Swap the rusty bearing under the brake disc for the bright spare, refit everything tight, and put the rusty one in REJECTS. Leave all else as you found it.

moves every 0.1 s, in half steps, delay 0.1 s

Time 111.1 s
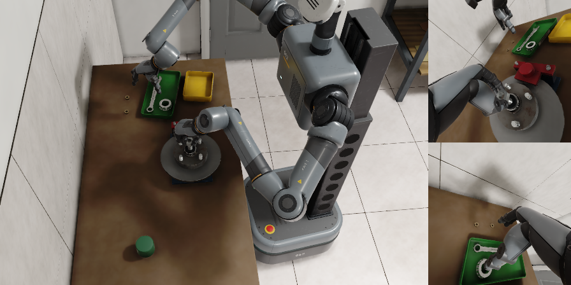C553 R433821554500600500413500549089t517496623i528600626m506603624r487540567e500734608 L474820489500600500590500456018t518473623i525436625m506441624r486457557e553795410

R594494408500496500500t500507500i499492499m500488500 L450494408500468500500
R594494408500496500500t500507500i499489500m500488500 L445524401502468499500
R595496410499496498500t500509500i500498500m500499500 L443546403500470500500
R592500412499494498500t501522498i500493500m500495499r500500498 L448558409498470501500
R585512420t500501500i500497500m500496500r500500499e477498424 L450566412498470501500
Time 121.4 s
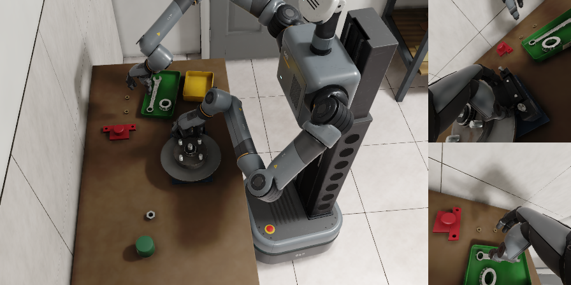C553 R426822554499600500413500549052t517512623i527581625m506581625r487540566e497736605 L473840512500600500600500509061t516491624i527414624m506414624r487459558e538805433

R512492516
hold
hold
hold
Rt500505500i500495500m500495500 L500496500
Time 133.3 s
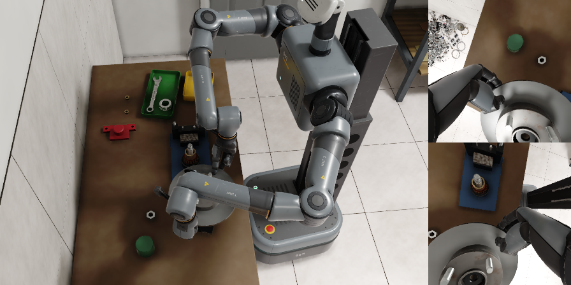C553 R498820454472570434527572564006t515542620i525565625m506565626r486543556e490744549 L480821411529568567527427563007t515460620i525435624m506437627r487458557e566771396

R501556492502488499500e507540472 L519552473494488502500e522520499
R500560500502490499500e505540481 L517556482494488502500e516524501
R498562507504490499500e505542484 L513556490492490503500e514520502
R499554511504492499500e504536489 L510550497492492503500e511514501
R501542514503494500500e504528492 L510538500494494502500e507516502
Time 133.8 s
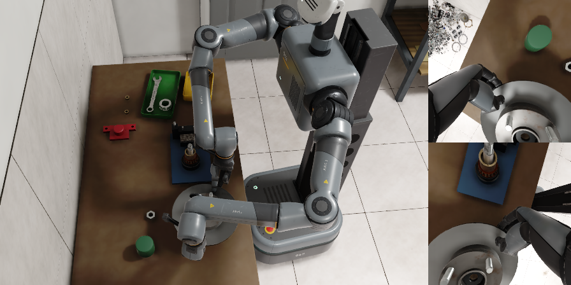C553 R497838448480570431520572567006t515542619i525565625m506565626r486543556e491756542 L484839403521568570520427565007t515460620i525435624m506437627r487458557e571777396

R503530513503496500500e504522492 L507524500494496502500e504512502
R504520512e506518491 L506516501e503504500
R504514512e506514491 L504510502e500504500
R504510512e504510492 L503506500e498504501
R504506512e504506492 L503500500e500502500
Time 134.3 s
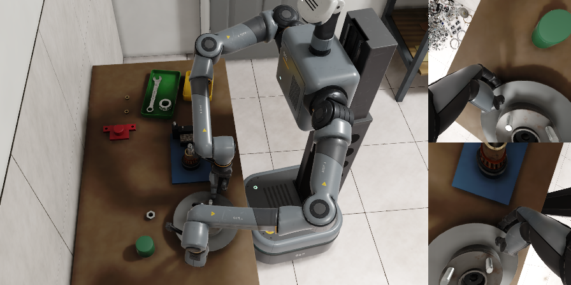C553 R497849448482570431518572567006t515542619i525565625m506565626r486543556e492762541 L485851403519568571517427566007t515460620i525435624m506437627r487458557e571781397

Re504504492 Le502500499
L503500500
hold
Rt506527486i498475491m500479489 Lt506471484i498520492m500523487r500499500
R502508506t503514494i499488496m500490495 L504508502t503485494i499510497m500512495
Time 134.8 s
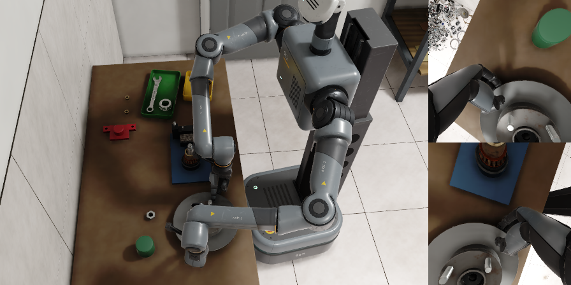C553 R497850449482569430518573566006t516542619i525566625m506564626r486543556e492763541 L484851403519569570518427566007t516461620i525435624m506438626r487458557e570782398

R503508508t500499500i500499500m500500501 L504508499t500501500i500501500m500501500r500501500
R503506510i500501500m500501500 L503508498i500499500m500499500r500501500
R503504510t500499500i500501500m500502500 L501508494t500501500i500498500m500498500
R503504518t500500499i500502499m500503499 L500506487t500500499i500498500m500497500
R506504528i500502500 L497506477t500499499i500497500m500497500
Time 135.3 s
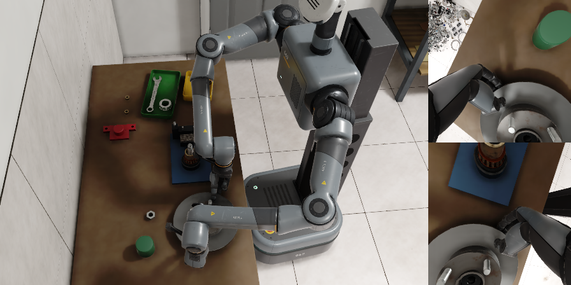C553 R497851449482569430518572567012t516537621i525567626m506565626r486543556e492763541 L484851403518570569518428567013t515465621i525434624m506438627r487458557e570782398

R508502537m500502500 L494504466i500499500
R508502540i500500501 L492504460t500497499i500501500m500498500
R506502534i500499500 L492504463t500496499i500503500m500498500
R507500525 L494504472i500503500m500497500
R505500516m500502500 L498502484
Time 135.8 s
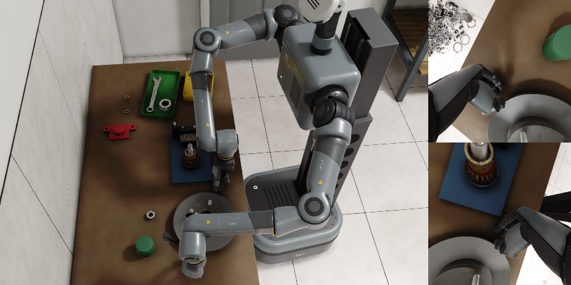C553 R499851458482570431518571568014t516538620i525569626m506567626r486543556e490761547 L482851394518570569518429568014t515466621i525433624m506436626r487458557e566783399

Lt500501500m500495501
L500502500t500501500i500501500
Lm500495501
Rt500498501i500501500m500504501 Lt500501500m500494501
R499486498t500488503i501506500m500509500r500498504 Lt501510502i501493500m500486500r500501504
R499462498t500480503i501510499m500516499r500497506 Lt501517503i501487500m500479499r500501505
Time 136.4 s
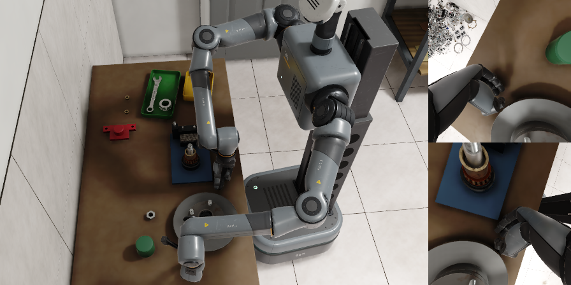C553 R500851460482571432518571568013t516538620i525569625m506567625r486543556e489760548 L482851391518571569518429568013t515465620i525436624m506436625r487458557e565783399

R499440498t501476503i501514500m500516499r500498508 L500488500t501520502i501484500m500473498r500501505
R500428500t501478501i501515499m500514499 L502466499t501514501m500474498r500501506
R499424498t501485501m500507500r500500505e498456514 L500446497m500480498
R499424498e499454516 L500430500t500504500m500499500r500500504
R496420508504490502500e503452513 L501422502500500500500m500509502
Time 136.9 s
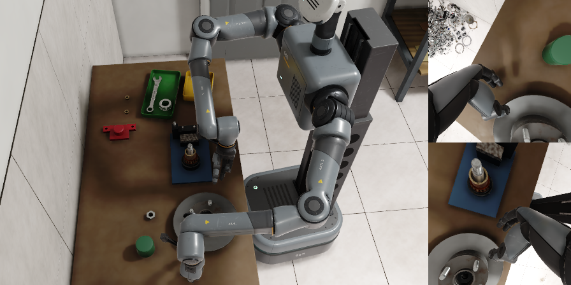C553 R500835460482571432518571568061t517509623i527587625m506588624r487540565e488751551 L481844391518571569518429568055t517485623i527419624m506408622r487460565e566780398

R489412521512476506500e503448520 L500420503m500512502
R478414547520466510500 L498426514496508505500
R466424574526458511500 L497432535490524513500t500500501
R457446598527454512500 L493444570485534517500e526472491
R453472614527454512500 L491456607485536519500e520476493
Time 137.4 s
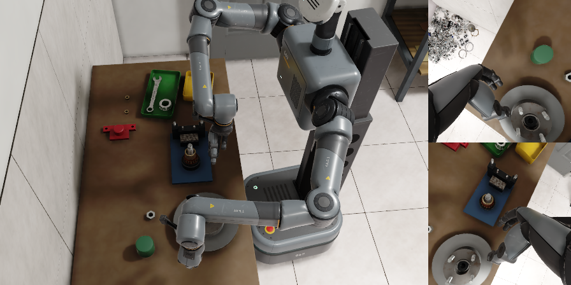C553 R496814470493579439496561579066t517506624i527588624m506588625r487540566e489737560 L481824394520574564527433569053t516488623i527419624m506418624r487460566e570772395

R451488623527456512500 L491468630485536519500
R451498620527456512500 L491474633483538521500
R450502619527454512500 L489476634483540523500
R451504620527454512500 L491476636484540522500
R453508619528456514500 L492478634483540521500
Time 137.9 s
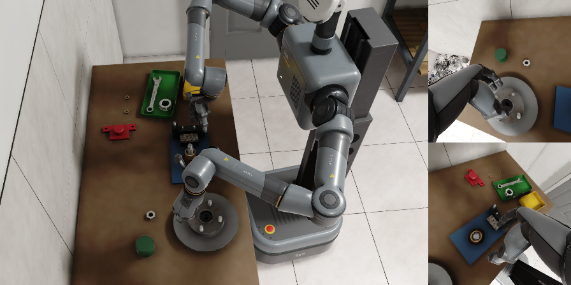C553 R483810503505591459455539581066t517506624i527588624m506588625r487540566e491730584 L479816427523588542562454563052t516487624i527419624m506418624r487460566e571769395

R454514618528456514500e535488579 L492478634481540522500
R455520615527456512500e540492578 L494480633484540522500e441518522
R456524614527456512500e542500578 L494480630484540522500e433516528
R460524606524458512500e543504573 L494484633483540521500e422520537
R466522594523464510500 L493490636483538521500e416522549
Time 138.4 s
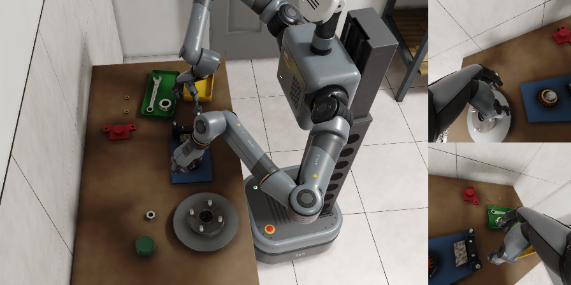C553 R471814535505599485422513561066t517506624i527588624m506588625r487540566e501728607 L477810462515597518589478540052t516487624i527419624m506418624r487460566e557774400

R475516572516474508500 L495506615483536521500e432520547
R482510549512482506500 L497526585484536522500e460520533
R491504524508490504500 L501546547489528516500
R498502507504496502500 L502562516
L501572502
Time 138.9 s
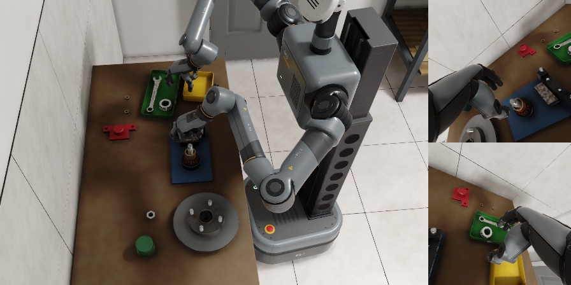C553 R464818553500600500409501542066t517506624i527588624m506588625r487540566e510730619 L475815489500600500599500510052t516487624i527419624m506418624r487460566e542780410

L500574497
L502570499
L501562502e511520501
L500548500
L500534497
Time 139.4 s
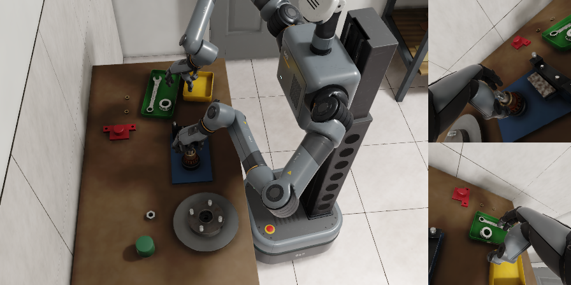C553 R464818553500600500409500542066t517506624i527588624m506588625r487540566e510730619 L475833489500600500600500509052t516487624i527419624m506418624r487460566e545788411

L502520499
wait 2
L500500500
hold
Lt500498499i500503500m500503500
L500502500t500496499i500505500m500504500
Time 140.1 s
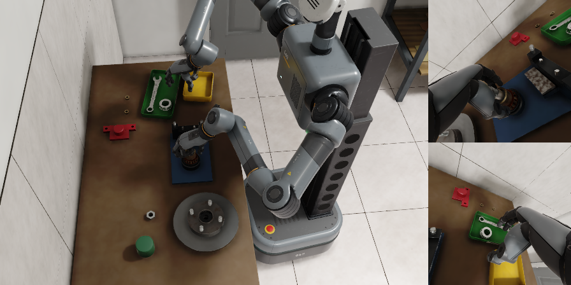C553 R464818553500600500409500542066t517506624i527588624m506588625r487540566e510729619 L475838489500600500600500510052t516487624i527419624m506418624r487460566e546790412

Lt500496500m500505501
L500502500t500496500i500505500m500504500
Lt500496500i500504500m500505500
Lt500496500i500504500m500505500
Lt500496500i500504500m500505500
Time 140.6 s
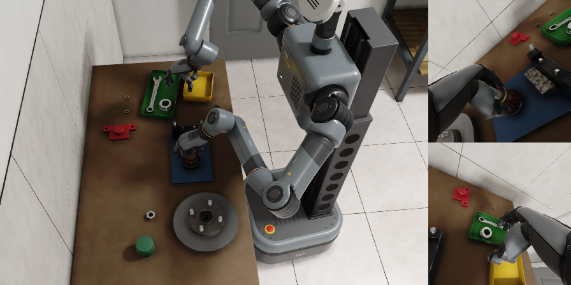C553 R464818553500600500409500542066t517506624i527588624m506588625r487540566e510729619 L475839489500600500600500509041t517482623i526426624m506425624r487460566e546790412

Li500504500m500505500
Lt500502500i500499500m500505500
Lt501494499i500502500m500503499
Lt502480496i499508498m500507497r500500498
Lt502475494i499511498m500509496r500500497
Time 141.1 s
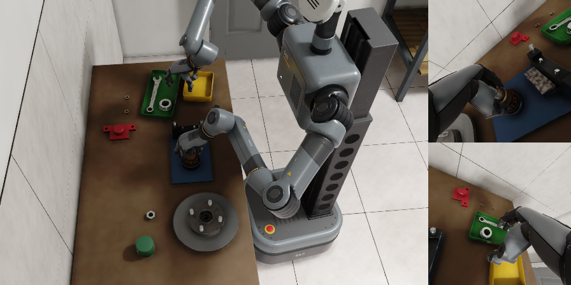C553 R464818553500600500409500542066t517506624i527588624m506588625r487540566e510729619 L475839489500600500600500510036t517481623i526428624m506430625r487460566e546790412

Lt501481496i499509498m500508497
Lt502479495i499510498m500510497r500500497
L500496500r500500497
L500488500
L500468500r500500497
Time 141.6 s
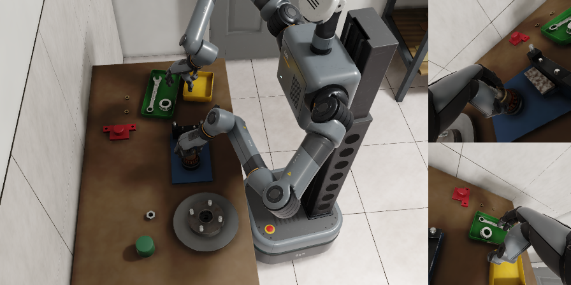C553 R464818553500600500409500542066t517506624i527588624m506588625r487540566e510729619 L475839489500600500600500510032t517478623i526429624m506430624r487460562e546790412

L500450500
L499436498t502478494i499511497m500511496r500499497
L499428498t502476493i499512497e487466493
L498426494t503473492i499514497m500513496r500499498
R501498494 L493430480t503470490i499515496m500514494r500499498
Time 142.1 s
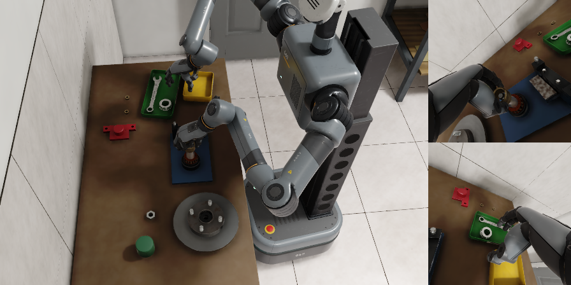C553 R464818553500600500409500542066t517506624i527588624m506588625r487540566e510730619 L475825488500600500600500509032t517478623i526429624m506430624r487459558e544785410

R505496474500496500500 L481454442
R509496446500494500500 L469478403r500499499
R514494413500492500500 L463496382
R517494391500488500500 L460508379e558468463
R520494381500486500500 L460510379
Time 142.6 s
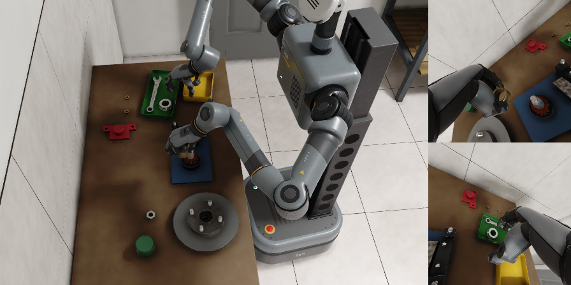C553 R466817542500600500408500538066t517506624i527588624m506588625r487540566e504729611 L469815471500600500600500509032t516477623i526429624m506429624r486457556e552776402

R522492380500488500500e455494396 L461510384
R522492380500488500500e464496394 L461510384
R520492379498486501500e474502397 L464508387
R520496379497486500500e481508399 L468506399
R519504387497488500500 L474506417
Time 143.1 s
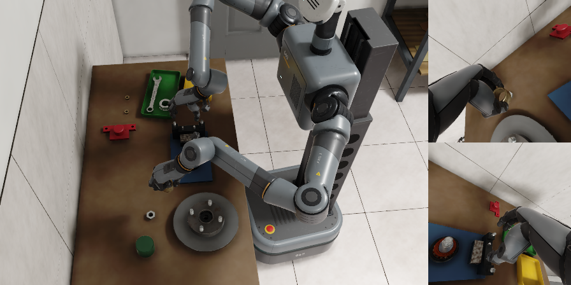C553 R471815509500600501404500526066t517506624i527588624m506588625r487540566e492728582 L458817438500600501600500509032t516477623i526429624m506429624r486457556e563770397

R514524413498488501500 L482504441
R510544444500488500500 L488504464
R506558475 L493500485
R502566496
R500568503
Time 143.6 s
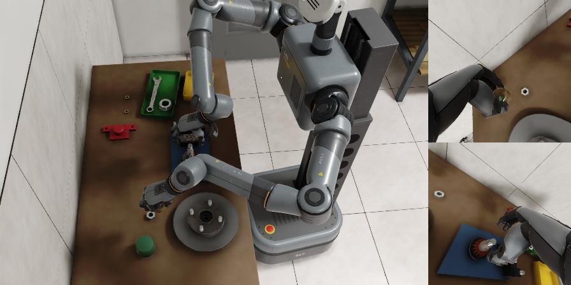C553 R475824489501600501401500517066t517506624i527588624m506588625r487540566e489735562 L454819424500600501600500509032t516477623i526429624m506429624r486457556e564769396

R500564503
R501560502
R502550499
R500536500
R501524502
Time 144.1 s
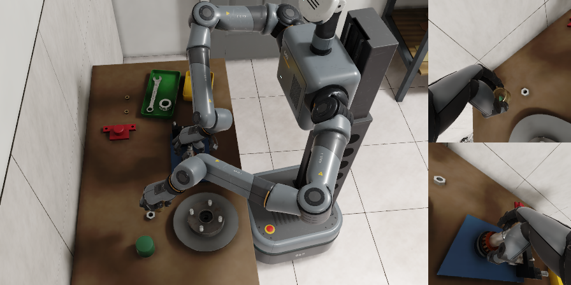C553 R475841489500600501401500517066t517506624i527588624m506588625r487540566e488744558 L454819424500600500600500509032t516477623i526429624m506429624r486457556e564769396

hold
R500502500
hold
hold
R501502502t500503500i500495501m500497500
Rt500505500i499494501m500495500
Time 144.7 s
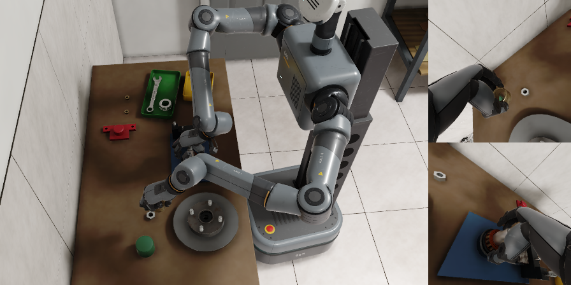C553 R475844489500600500401500517066t517506624i527588624m506588625r487540566e488746557 L454819424500600500600500509032t516477623i526429624m506429624r486457556e564769396

R501502502m500495500
Rt500504500i500496500m500495500
Rt500504500i500496500m500495500
Rm500495500
Rt500504500i500495500m500495500
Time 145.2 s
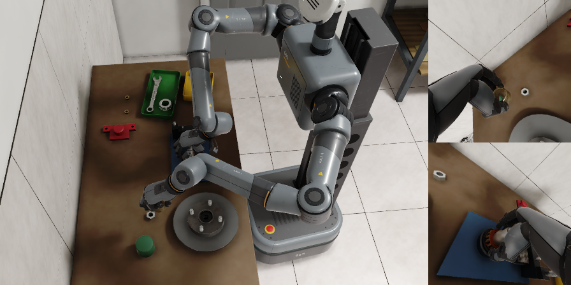C553 R475844489500600500401500517052t517512624i527580625m506581625r487540566e487746557 L454819424500600500600500509032t516477623i526429624m506429624r486457556e564769396

Rt500504500i500495500m500495500
R500500500498500501500t500499500i499494500m500495500
Ri500499500m500495500
Rt500501500i500498500m500499500
Rt501521497i499490498m500493498r500500499
Rt503539489i499481495m500485494r500500497
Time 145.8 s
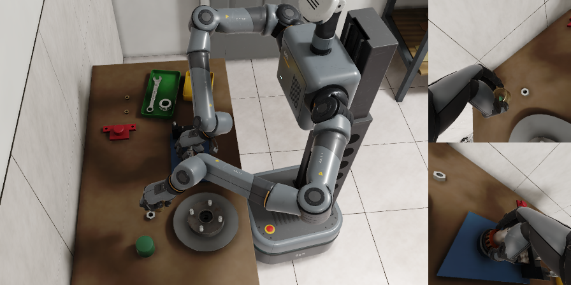C553 R475844489500600500401500517046t517512624i526576625m506574625r487540566e487746557 L454819424500600500600500509032t516477623i526429624m506429624r486457556e564769396

Rt505549482i498475493m500478491
Ri498475492m500478491r500500497
Rt506548481i498473492m500475490r500500497
Rt507548481r500500497
R498496501r500500497
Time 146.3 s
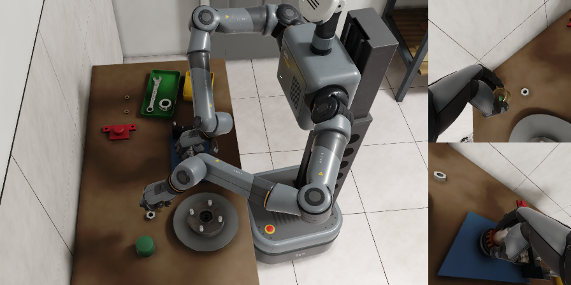C553 R475844489500600500401500517041t515517623i526575625m506574625r487540562e487746557 L454819424500600500600500509032t516477623i526429624m506429624r486457556e564769396

R498492501
R500490500r500501497
R500488500500500500500
R500486500
R501484502t508548481r500501498
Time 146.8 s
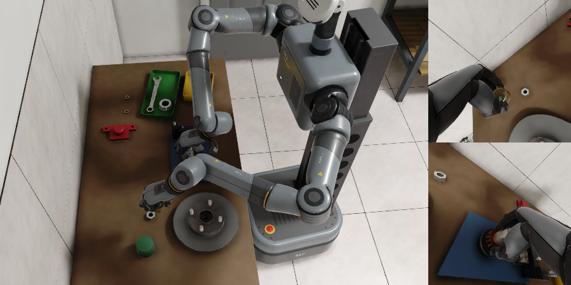C553 R475844489500600500401500517041t515516624i526575625m506574625r487541558e488746557 L453819424500600500600500509032t516477623i526429624m506429624r486457556e564769396

R501484502
R500486500
R500480500
R501480502
R501482502
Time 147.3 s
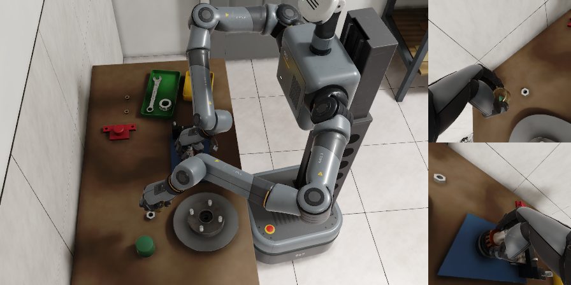C553 R475841489500600500401500517041t516516624i526575625m506573625r487542556e488745558 L453819424500600500600500509032t516477623i526429624m506429624r486457556e564769396

R500486500
R500486500
R500486500
R500486500
R500486500
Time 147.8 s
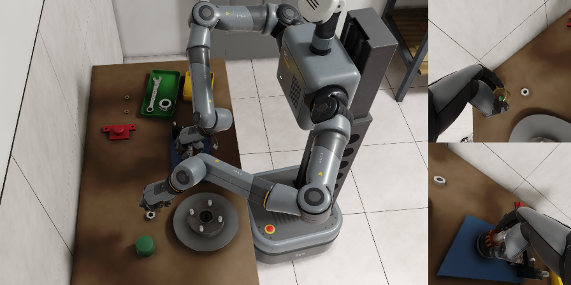C553 R475839489500600500401500517041t516516624i526575625m506573625r487542556e488744558 L454819424500600500600500509032t516477623i526429624m506429624r486457556e564769396

R501486502
R501488502 Lt504471491i499516496m500514496
R500492500
R500492500
R500488500
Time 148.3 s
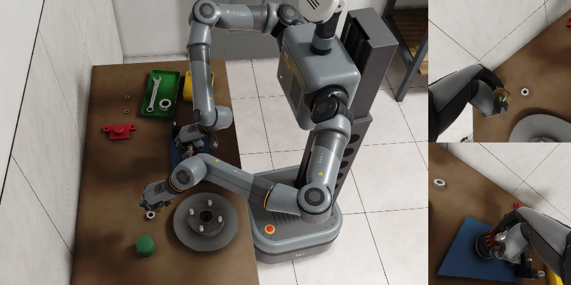C553 R475837489500600500401500517041t516516624i526574625m506573625r487542556e488742559 L454819424500600500600500509032t516477623i526429624m506429625r486457556e564769396

R500482500
R500466500
R503450500
R501438502
R501436504500502500500
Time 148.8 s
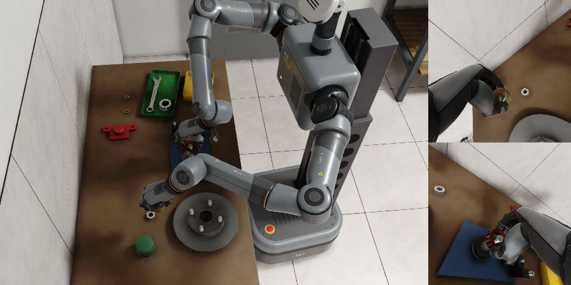C553 R475828489500600500401500517041t516516624i526575625m506573625r487542556e488738561 L454819424500600500600500509032t517477623i526429624m506429625r486457556e564769396

R501436514500516500500
R503444533500530500500
R505470569500544500500
R506494606502554499500
R506512626502556499500t508548480r500501500
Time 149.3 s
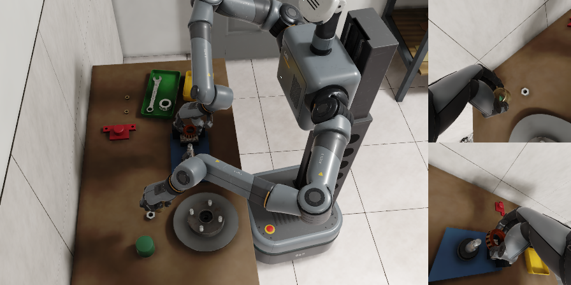C553 R476815500500600499409500541041t516516624i526575625m506573625r487542556e490730568 L454819424500600501600500509032t517477623i526429624m506429625r486457556e564769396

R506518629500556500500
R507524628502556499500
R508528625502556499500e512508574
R508532625502556499500
R508534625503556500500
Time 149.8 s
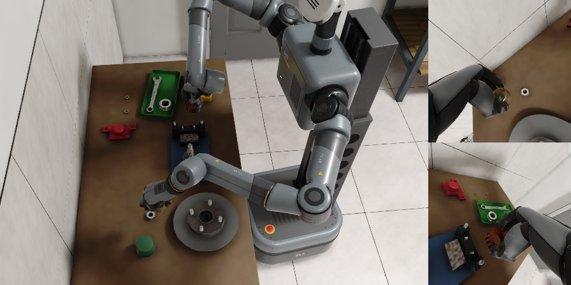C553 R477821534500600499442501581041t518517624i526575625m506573625r486543556e492732589 L454819424500600500600500509032t517477623i526429624m506429625r486457556e564769396

R508538625503556500500
R508540622502556499500
R508540622502556499500
R508538620502556499500
R508544615500552500500e542514558
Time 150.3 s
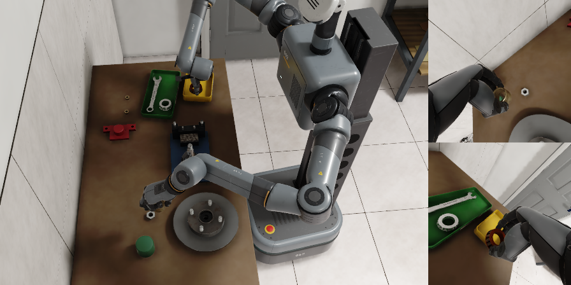C553 R479832567500600500491500600041t518517624i526575625m506573625r486543556e500737610 L454819424500600500600500509032t517477623i526429624m506429625r486457556e564769396

R506548606501548502500
R503550573503544500500
R502552539502536499500
R503552513500520500500
R501548502
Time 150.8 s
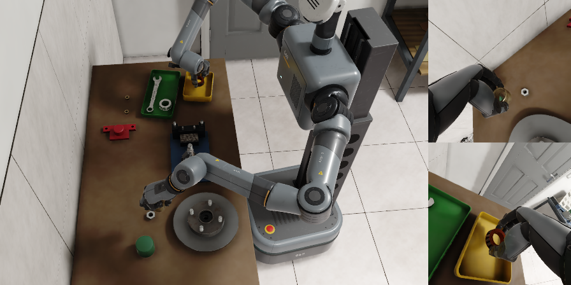C553 R480846588500600500531500595041t518517624i526575625m506573625r486543556e506743620 L454818424500600500600500509032t517477623i526429624m506429625r486457556e564769396

R502538499
R500524500t505548481
R500512500
R500502500
hold
